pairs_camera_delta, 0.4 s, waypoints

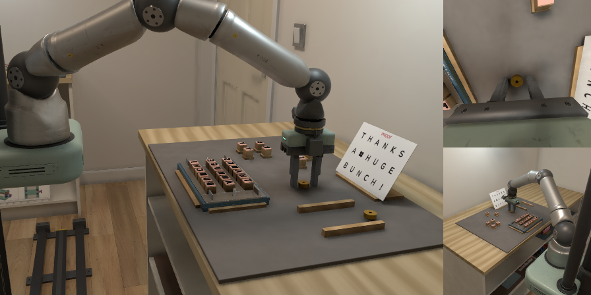R 191 79 1029, -3 95 31, 97 -5 23, 39. Base. Camera 411, 3 -95 -31

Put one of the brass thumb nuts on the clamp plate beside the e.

position x=+0 y=-1 z=+0 grip=-39 | base forward=+0 left=+0 turn_left=+0.0
